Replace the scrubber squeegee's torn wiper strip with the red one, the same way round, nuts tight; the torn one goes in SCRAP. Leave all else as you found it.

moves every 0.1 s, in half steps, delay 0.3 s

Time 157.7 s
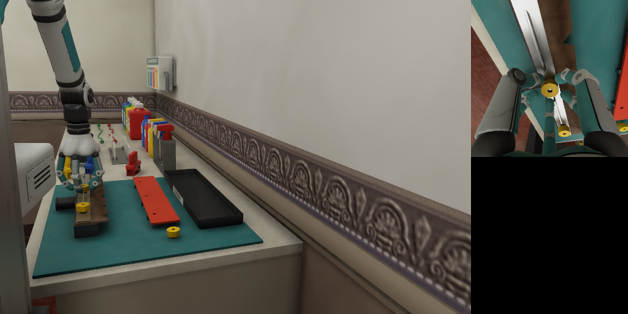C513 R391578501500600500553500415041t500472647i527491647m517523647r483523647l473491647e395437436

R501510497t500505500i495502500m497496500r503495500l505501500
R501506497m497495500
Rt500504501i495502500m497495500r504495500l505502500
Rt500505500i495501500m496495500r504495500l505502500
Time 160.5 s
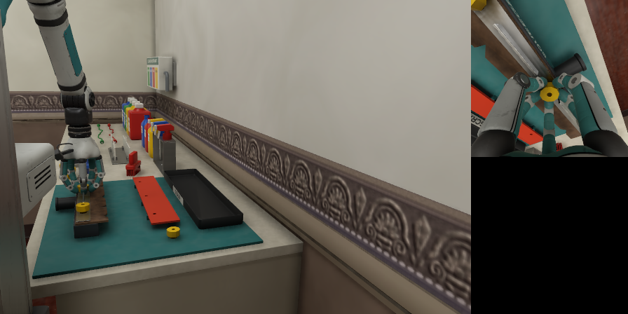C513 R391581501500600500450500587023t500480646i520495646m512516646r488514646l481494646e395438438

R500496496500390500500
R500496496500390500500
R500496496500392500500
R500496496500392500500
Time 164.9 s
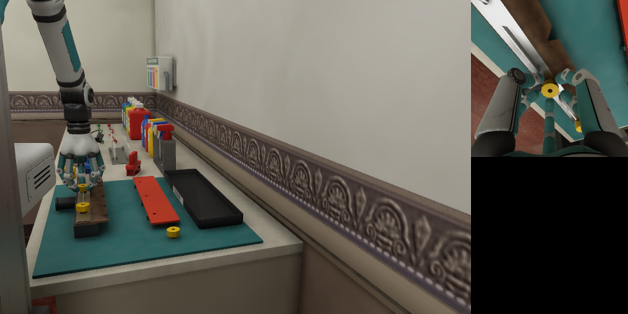C513 R391578501500600500534500406041t500471646i528492647m517523647r483523647l473491647e395437436

Rt500504501i495501500m497495500r503495500l505502500
Rt500504501i495501500m497495500r503495500l505502500
Rt500505500i495502500m496495500r503495500l505502500
Ri495502500m499499500r504495500l505502500
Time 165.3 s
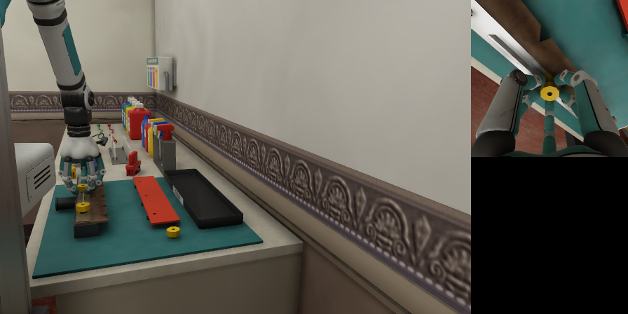C513 R391581501500600500527500404032t500476646i523492647m514519647r486520647l477492647e395438438

Ri497501499m497497498r502497499l502501499
R501498497500468500500t500513494i484505491m489484490r511486490l516505491
R501500497500426500500t500522487i472509480m481474479r518475479l528509480
R501498497500400500500t500527482i465511473m478469472r522471472l534511473
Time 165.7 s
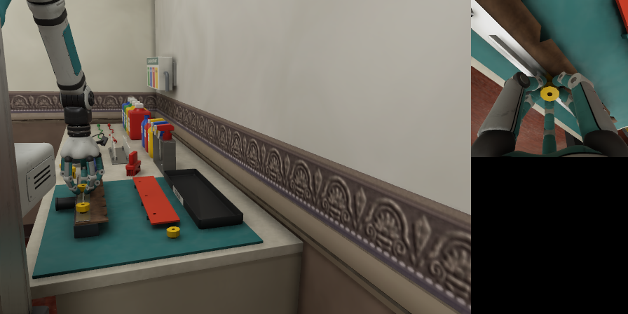C513 R391580501500600500527500404028t500478648i521493648m513518648r488517648l480494648e395438438

R502496499500392500500m480469473r521472474l532512475
R502496499501392502500l531513475
R501496497501392502500t500525484i466509475
R499496498500392500500m482468473l531514475
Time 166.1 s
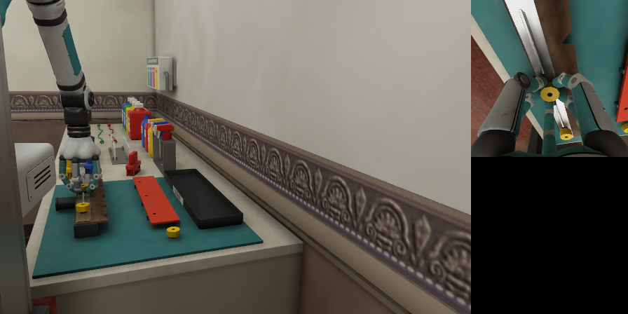C513 R391581501500600500580499439024t500480646i520495646m510518647r488515646l483493646e394438438

R500496500500390500500
R500496500500390500500
R500496500501392502500
R499496498501392502500
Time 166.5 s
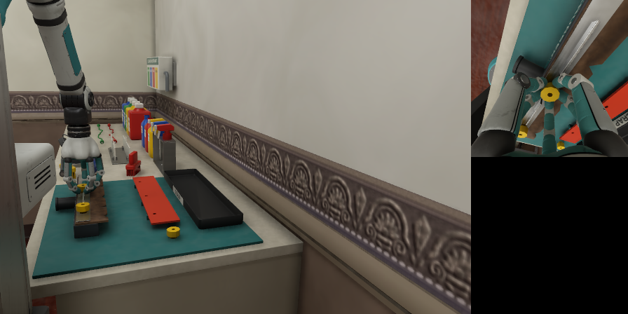C513 R391581501500600500599500514024t500480646i520495646m510518647r488515646l482494646e394438438

R499496498500392500500i466508475m483467473r522472474l531514476
R499496498500392500500
R499496498500392500500
R499496498500392500500
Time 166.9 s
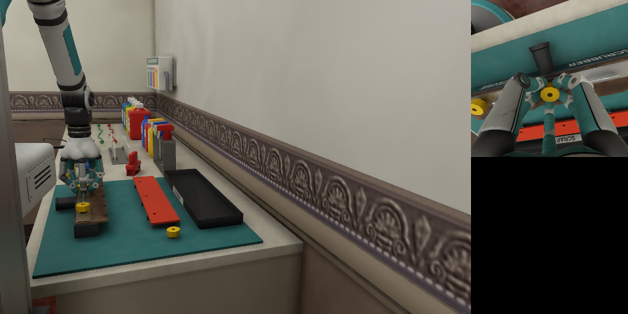C513 R391581501500600500559500581024t500480646i520495646m510517647r488515646l482494646e395438437

R499496498500392500500m483467473l530515476
R499496496498392501500
R499496496500390500500
R499496496500390500500
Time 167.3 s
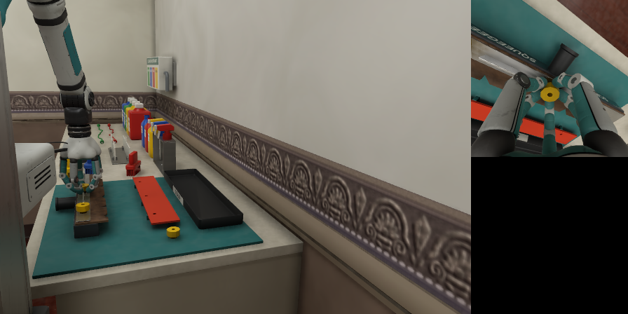C513 R391581501500600501484499599024t500480646i520494646m511517647r489516646l482494646e395438437

R499496496500392500500
R499496496499392498500
R499496496499392498500
R499496496500392500500m484467473r521472474l530515476
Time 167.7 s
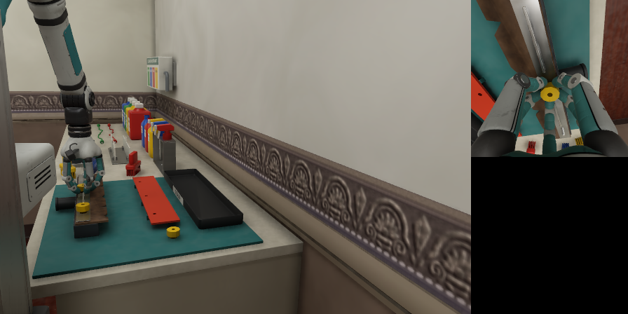C513 R391581501500600501418499557024t500480646i520494646m511517647r489516646l482494646e395438437

R500496496500392500500
R500496496500392500500
R500496496500390500500
R500496496500392500500
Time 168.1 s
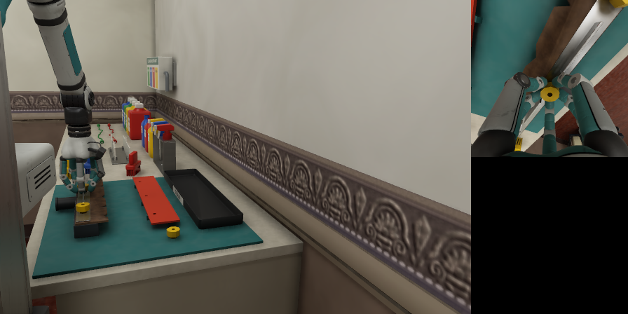C513 R391580501500600500400500492024t500480646i520494646m511517647r489516646l482494646e395438438

R500496496500392500500t500515492i479505488m489480488r512483488l518509489
R500496496500392500500t500501499i498501499m499498499r501498499l502501499
R501496497500408500500t500499500i501500500m500501500r500501500l499500500
R501496497500448500500r500501500
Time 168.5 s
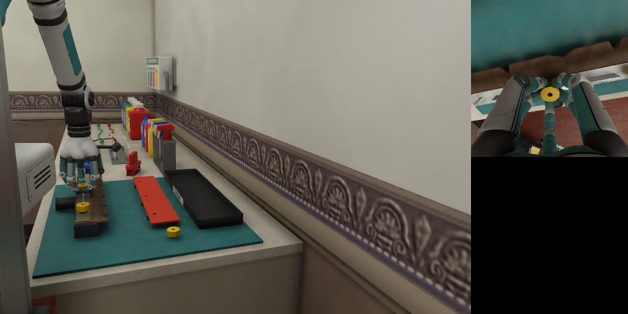C513 R391580501500600500444500417024t500480646i520494646m511517647r489516646l482494646e395438437

R501494497500500500500t500500499m501500499l500501499
R501488497500554500500t500500499i500500499r500500499l500501499
R501484497500590500500t500497499i503499499m503503499r498503499l496500499
R503488497500604500500t500494500i506498499m504505500r495506499l493498500
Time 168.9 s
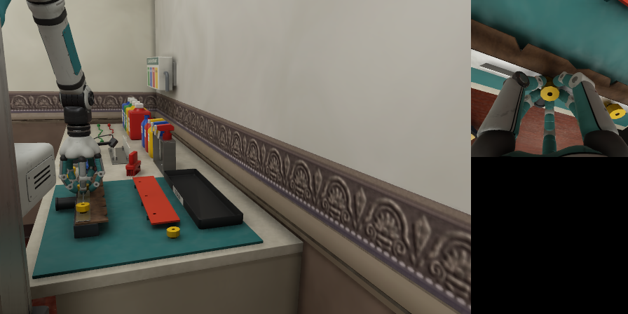C513 R391580501500600500480500402029t500477647i522493647m512519647r488517647l480493646e394438437

R501494497500604500500t500494500i506498499r495506499l493497500
R502498499500604500500t500497500i503499500r497504500
R502498499500606500500m501501500r499501501l498499501
R502498499500606500500t500501500i499500501
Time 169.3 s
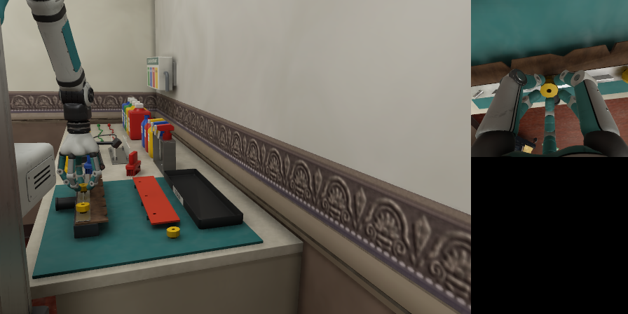C513 R391578501500600500421500439039t500472646i527492646m516522647r485522646l475492646e395436436

R501498497500604500500
R501498497500604500500
R501498497500606500500
R502498499500606500500
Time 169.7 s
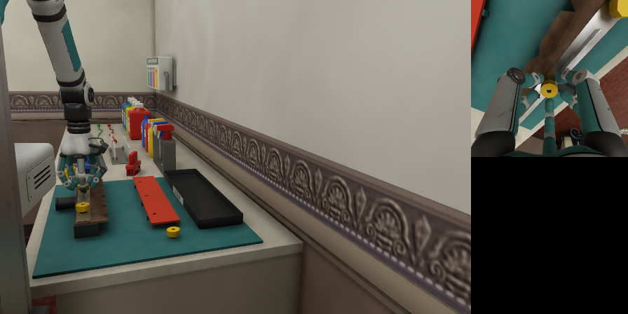C513 R391578501500600500401500511041t500471646i527491647m516523647r483523647l472491647e395436436

R502498499500604500500
R502498499500604500500
R501500497500606500500
R501500497500606500500
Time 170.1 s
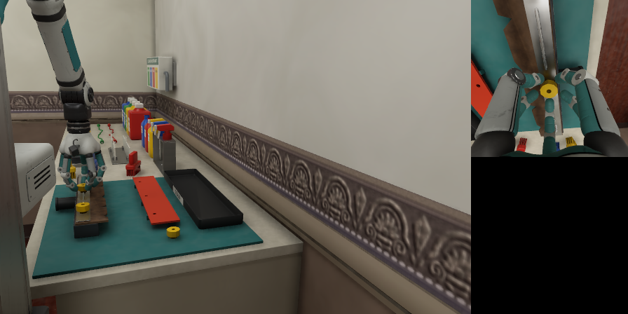C513 R391578501500600500436500577041t500472646i527491647m516523647r484523647l473491647e395436436

R501498497500604500500
R502498499500604500500
R502498499500606500500
R501498497500606500500
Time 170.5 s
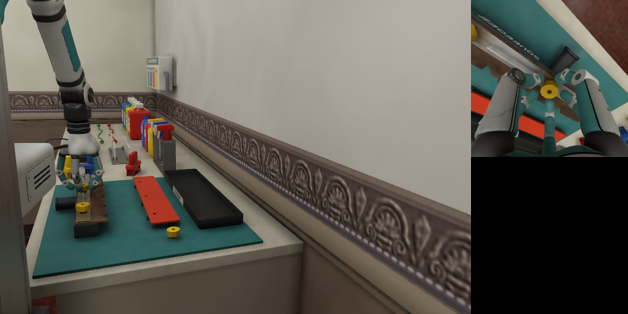C513 R391578501500600500499500600041t500472646i527491647m516523647r484523647l473491647e395437436

R501498497503604501500
R502498499502604499500
R502498499500606500500
R499498498500606500500
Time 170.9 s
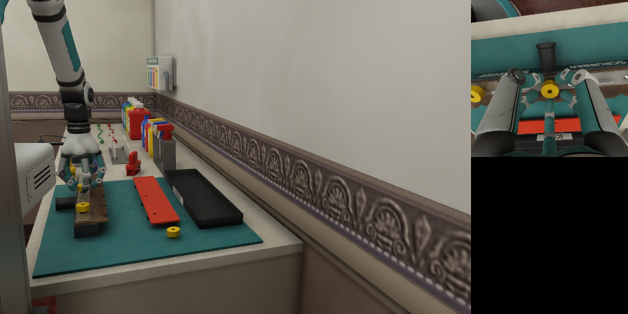C513 R391578501500600500576500566041t500472646i527491647m517523647r484523647l473491647e395436436

R501498497500604500500
R501500497500598500500
R502506499501562502500
R502510499501524502500t500501500i498501500m499498500r501498500l502501500
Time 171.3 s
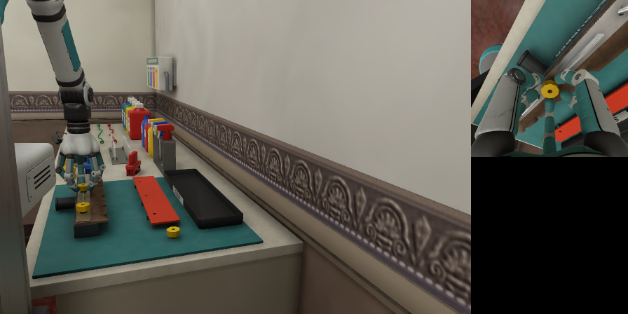C513 R391578501500600500600500494041t500472646i527491647m517523647r484523647l473491647e394436436

R502510499500504500500t500504500i495502500m497496500r503495500l505502500
Rl505502500
R501500497t500504500i495502500m497496500r503495500l505502500
R501498497t500504501i494502500m497496500r503495500l506502500
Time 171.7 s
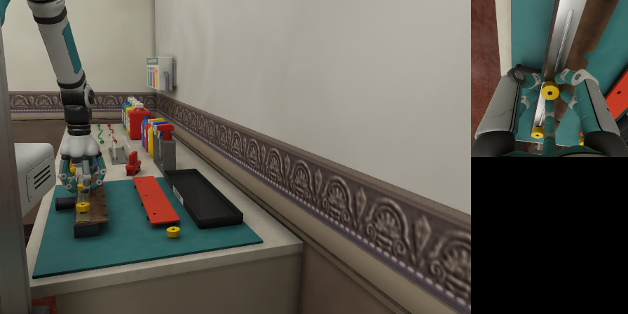C513 R391580501500600500594500466038t500473646i526492647m516522647r484522647l474492647e395438437

Rt500504501i494501500m497496500r504495500l506502500
Rt500505500i499500499m500499499r501499499l506502499
R501500497500492500500t500502499i496501498m499497499r503497498l503501499
R501500497500456500500t500511493i483506490m490486491r511485490l515505491
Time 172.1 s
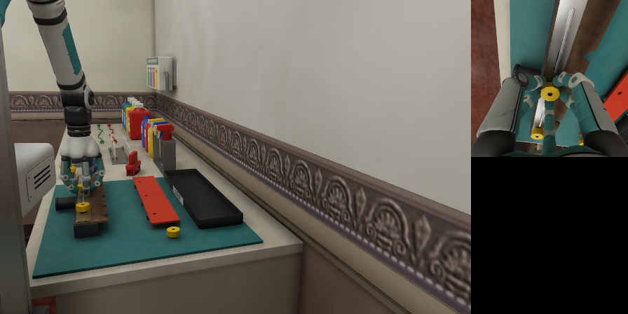C513 R391580501500600500594500467029t500477647i521493648m513518647r487518648l480494647e395438437

R502500499500418500500t500520488i470509481m483475482r518475481l527509481
R502498499500400500500t500526483i463511472m478470473r523469472l534511473
R500498500500396500500i464511473m480470474r522470473
R500498500501394502500l532513474
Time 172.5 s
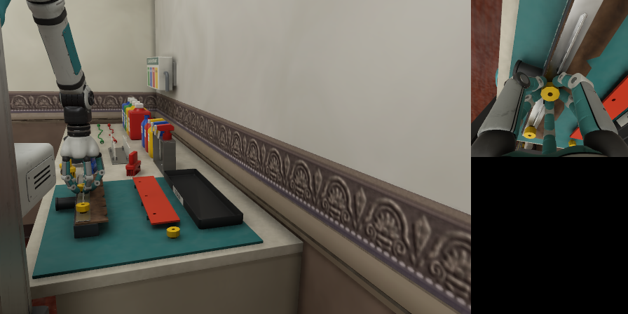C513 R391580501500600500600500497025t500479646i520494647m511518646r488516647l482494646e395438437

R499496498501394502500i465509474m483469475r523472473l532515474
R499496498500394500500t500524485i465508474m485468475r524472473
R499496498500394500500
R499496498500394500500i465507474l531516474
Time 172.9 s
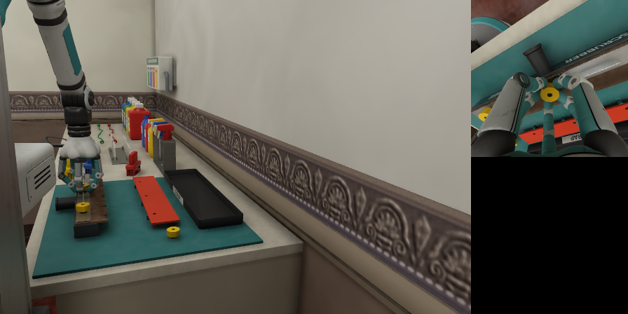C513 R391580501500600500574500567024t500480646i519496646m509518646r487515647l483492646e395438437

R499496498501394502500
R499496498500394500500
R499496498500394500500m485468475r524472473l531517474
R499496498500394500500
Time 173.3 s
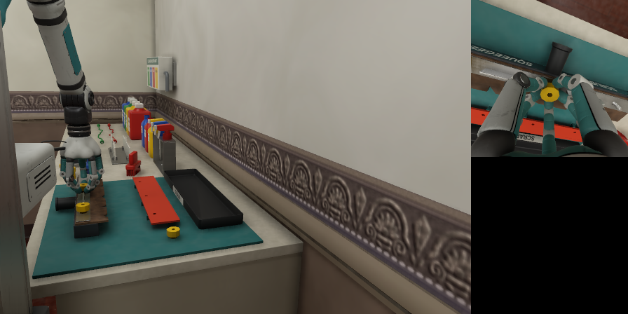C513 R391580501500600500505500600024t500480646i519495646m509518646r487515647l483493646e395438437

R499496498500394500500
R499496498500394500500
R499498496500396500500
R499500496500396500500
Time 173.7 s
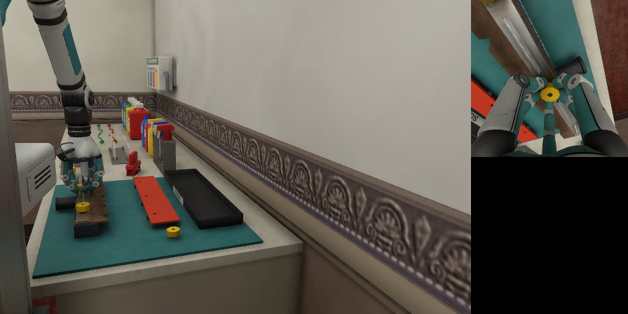C513 R391580501500600500434500575024t500480646i519495646m510518646r488516647l482494646e395437437

R499500496500394500500
R500498496498394501500i466512474r520469473l533512474
R500498496498394501500i469519475m477475476r515467474l533504476
R500498496500394500500i471524475m472479476r510466476l532497479
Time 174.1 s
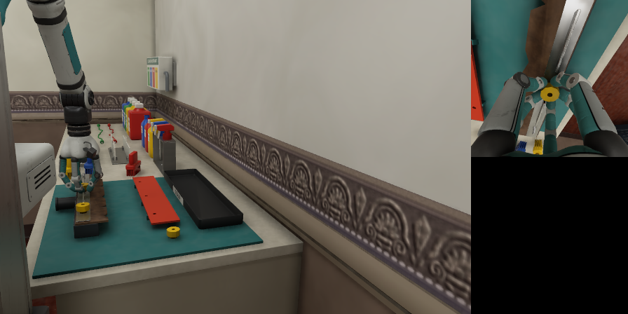C513 R391580501500600501401500517024t500480646i517489646m514514646r492519646l481499646e395437437

R502498493500394500500i471526474m470480476r508465476l532494479
R502498495500396500500i471527474m469481476r507464476l532493479
R502500495500396500500i471528474m469480476l533493478
R501500497500398500500i471527474l535495476
